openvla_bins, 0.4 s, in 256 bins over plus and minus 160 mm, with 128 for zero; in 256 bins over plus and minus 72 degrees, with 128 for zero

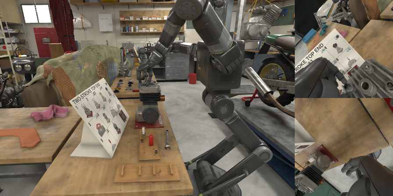R -8 -217 1342, 24 31 -92, 0 95 32, 66, tips 15 6 124, 24 87 125, 6 88 126, -10 40 66, -21 39 59. L -15 -83 990, 2 94 33, 97 6 -22, 9, tips 15 -29 124, 15 -64 126, 7 -44 74, -10 -40 66, -21 -39 59. Base. Camera 499, -2 -94 -33

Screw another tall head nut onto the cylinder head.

128 128 129 128 128 128 176 128 128 128 128 128 128 128 128 128 128 128 128 128 128 128 128 127 129 128 48 100 24 128 128 128 128 128 128 128 128 128 128 128 128 128 128 128 128 128 128
